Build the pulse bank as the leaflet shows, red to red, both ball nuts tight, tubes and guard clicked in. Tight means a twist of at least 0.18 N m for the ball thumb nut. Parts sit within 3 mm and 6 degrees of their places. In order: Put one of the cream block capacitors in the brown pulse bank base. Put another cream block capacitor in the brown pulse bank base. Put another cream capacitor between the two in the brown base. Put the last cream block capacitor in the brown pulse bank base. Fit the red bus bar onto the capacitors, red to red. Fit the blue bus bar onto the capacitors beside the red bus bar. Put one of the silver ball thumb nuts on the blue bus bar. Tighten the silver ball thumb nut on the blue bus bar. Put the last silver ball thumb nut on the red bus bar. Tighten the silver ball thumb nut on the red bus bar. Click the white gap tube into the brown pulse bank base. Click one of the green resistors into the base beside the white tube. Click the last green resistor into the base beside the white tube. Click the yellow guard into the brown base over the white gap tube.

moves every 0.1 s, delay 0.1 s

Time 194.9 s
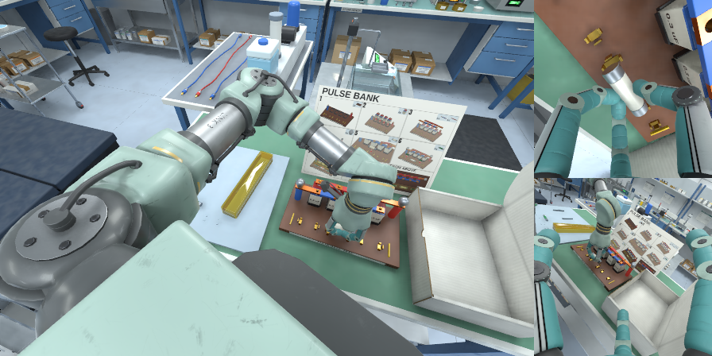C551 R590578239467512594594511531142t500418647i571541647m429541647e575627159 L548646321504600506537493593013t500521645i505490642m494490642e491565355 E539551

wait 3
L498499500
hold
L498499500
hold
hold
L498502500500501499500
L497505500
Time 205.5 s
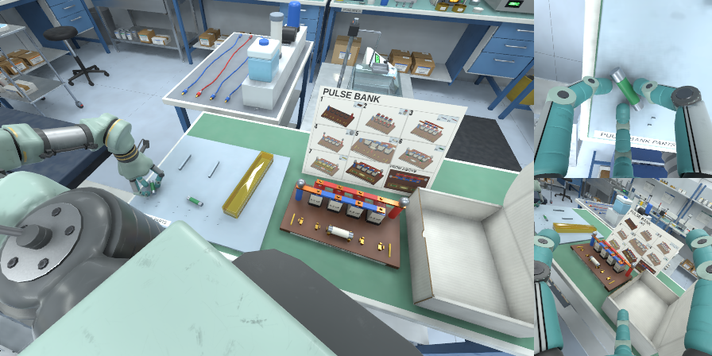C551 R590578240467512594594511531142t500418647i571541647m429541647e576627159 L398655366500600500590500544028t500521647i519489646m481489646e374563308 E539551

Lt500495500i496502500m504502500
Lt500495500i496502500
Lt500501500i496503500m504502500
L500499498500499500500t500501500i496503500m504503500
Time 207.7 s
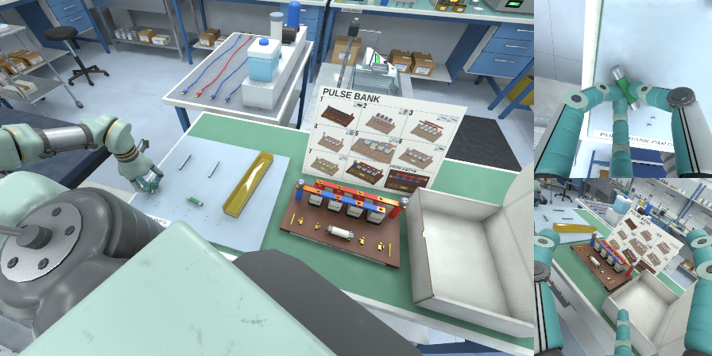C551 R590578240467512594594511531142t500418647i571541647m429541647e576627159 L398655366500600500590500544005t500516645i507495644m497494645e374563308 E539551

L517472494500498500500e496498491
L532472490500496500500e498497496
L549474486500493500500e501498503
L559478482500492500500e505497512
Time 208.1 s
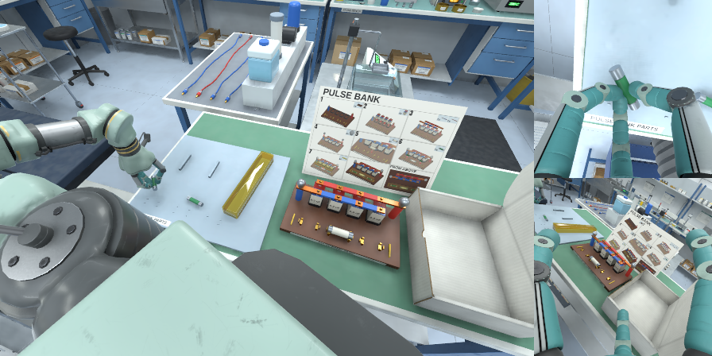C551 R591578240467512594594511531142t500418647i571541647m429541647e576627159 L405646363500600500588500547005t500516645i507495644m497494645e374562306 E539551

L566481480500490499500e508499518
L568483480500489499500e513500526
L569485480500488499500
L569487480500488499500
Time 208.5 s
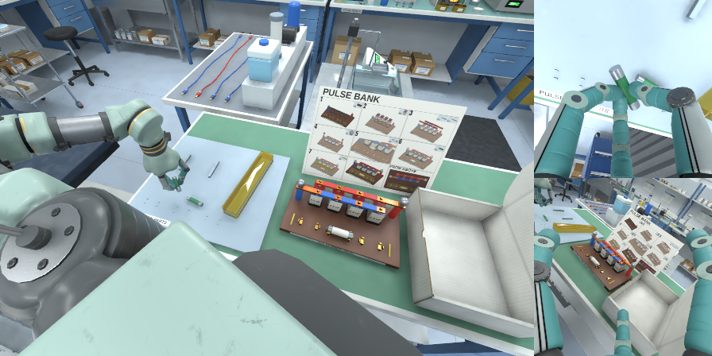C551 R590579240467512594594511531142t500418647i571541647m429541647e575627159 L429640357500600500582500558005t500516645i507495644m497494645e376562312 E539551

L569489479499487499500
L569490479499487499500
L570491479499486499500
L570493478500486499500
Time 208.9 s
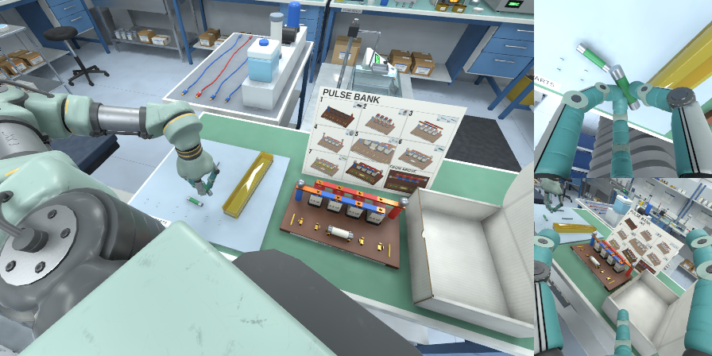C551 R590579240467512594594511531142t500418647i571541647m429541647e575627159 L454637349501600500572500570005t500516645i507495644m497494645e387558329 E539551

L570494478500485499500
L570495479500486499500
L570497479499486499500
L570499479499487499500
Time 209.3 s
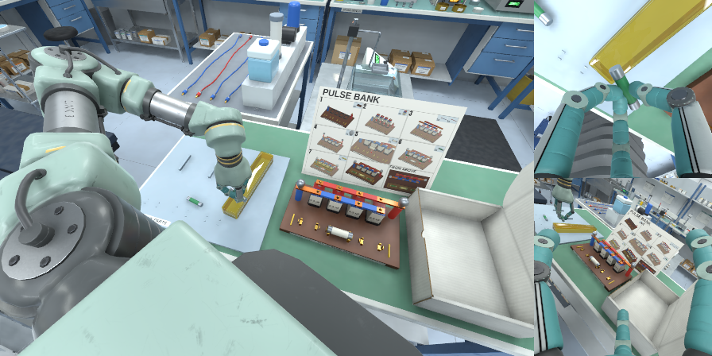C551 R590579240467512594594511531142t500418647i571541647m429541647e575627159 L479635342501600500559500581005t500516645i507495644m497494645e409553349 E539551

L570501479499487499500
L569503479500487499500
L568506479500488499500
L565510480500490499500
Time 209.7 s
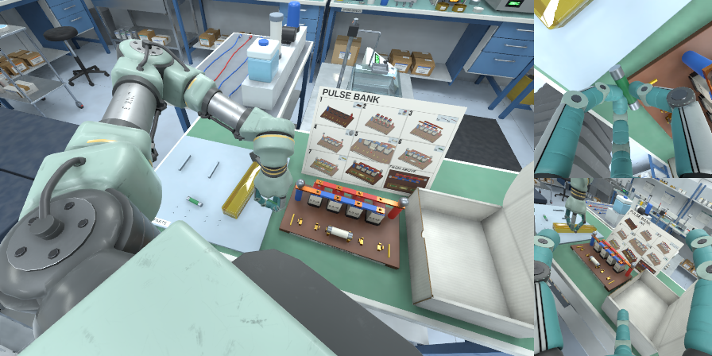C551 R590579239467512594594511531142t500418647i571541647m429541647e574627159 L504636334501600499545500589005t500516645i507495644m497494645e438555360 E539551

L557514482500492499500
L547518486500493499500
L532521490500495499500
L518521494500497500500e523514497
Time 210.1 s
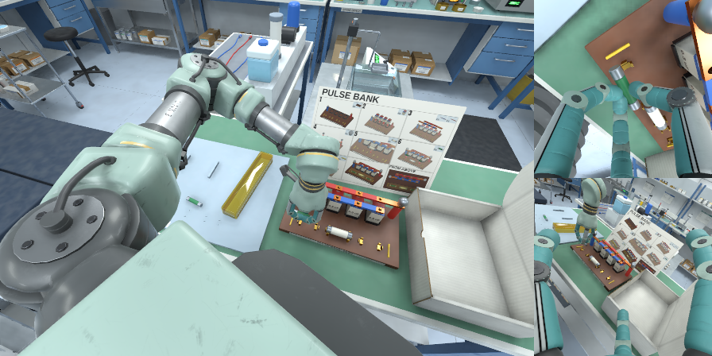C551 R590579239467512594594511531142t500418647i571541647m429541647e574627159 L524642328501600499536500593005t500516645i507495644m497494645e462561362 E539551

L507514497
L502506499500499499500
hold
hold
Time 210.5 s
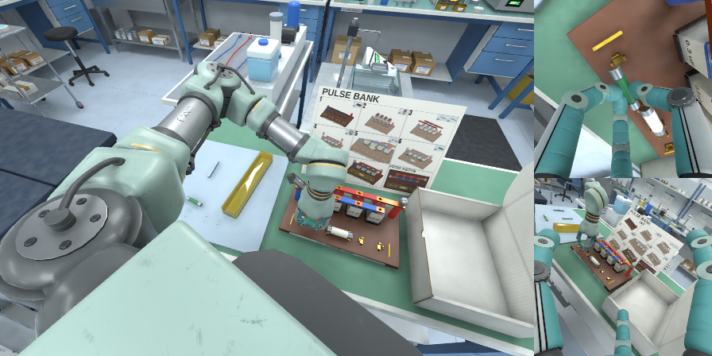C551 R590579239467512594594511531142t500418647i571541647m429541647e574627159 L528647327502600499533500594005t500516645i507495644m497494645e469565361 E539551

hold
hold
L498499500
L497499501
hold
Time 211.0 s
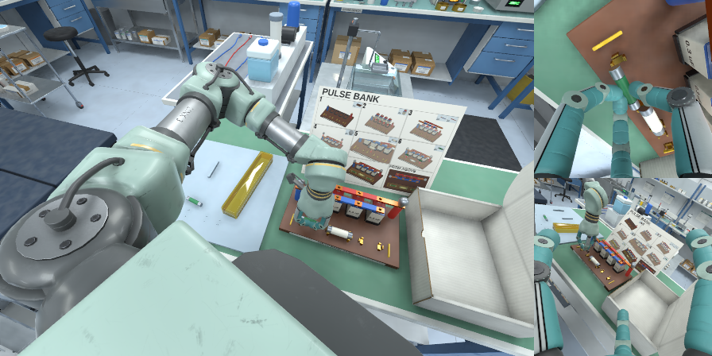C551 R590579239467512594594511531142t500418647i571541647m429541647e574627159 L528647327502600499533500594005t500516645i507495644m497494645e469565361 E539551

hold
hold
hold
L500504501500497501500
L501509502500494502500
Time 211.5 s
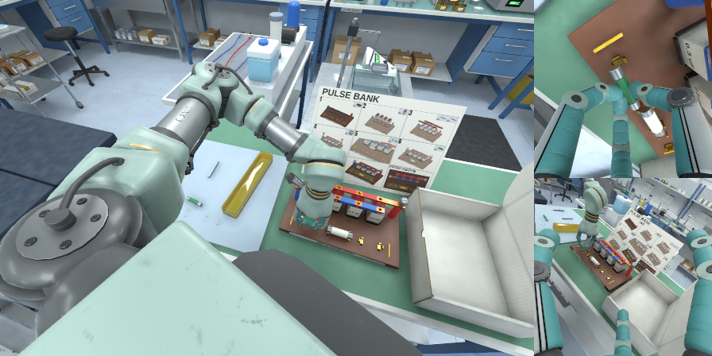C551 R590579239467512594594511531142t500418647i571541647m429541647e574627159 L527647328502600499533500594005t500516645i507495644m497494645e468565361 E539551

L501511502500494502500
L500508501
L499505500
L499504500
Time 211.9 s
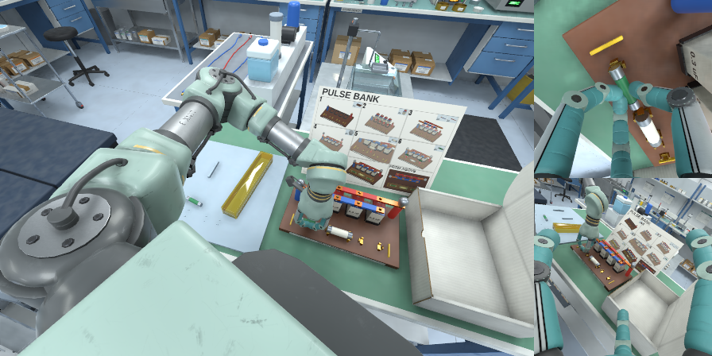C551 R590579239467512594594511531142t500418647i571541647m429541647e574627159 L528650328500600499528501596005t500516645i507495644m497494645e469568360 E539551

L499504500
L499504499
L499505499
L499507499
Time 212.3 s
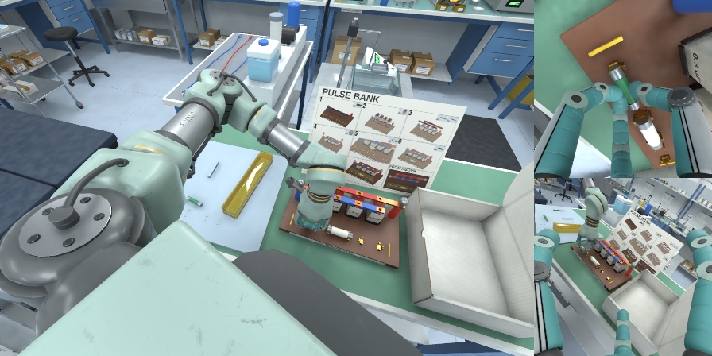C551 R590579239467512594594511531142t500418647i571541647m429541647e574627159 L528651329500600499528501596005t500516645i507495644m497494645e470569360 E539551

L498509500
L498509500i466521463
L498509499
L498511499
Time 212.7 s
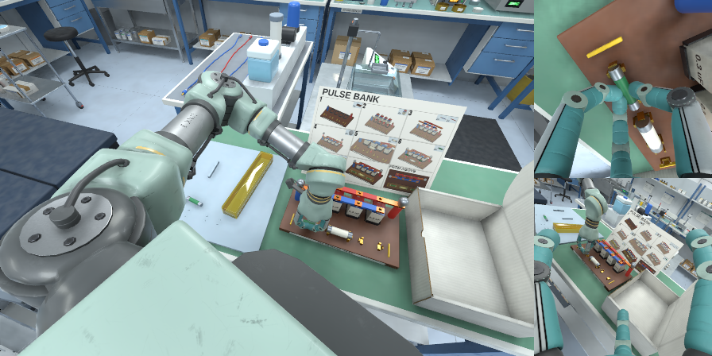C551 R590579240467512594594511531142t500418647i571541647m429541647e575627159 L528653329500600500527500596005t500516645i507494643m497494645e470570360 E539551

hold
hold
L498507499
L498504499m534525458
L498501499
